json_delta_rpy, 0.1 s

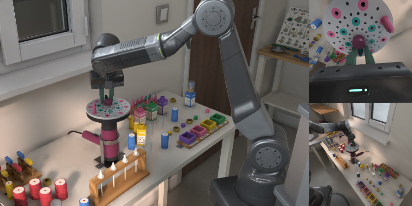R 437 434 251, 31 0 -95, -1 100 -1, 21. Base. Camera -715 583 831, 85 -24 -46, -26 -96 2

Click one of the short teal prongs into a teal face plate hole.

{"arm": {"position": {"x": -0.1, "y": 0.0, "z": 0.8}, "grip": 0.20}}
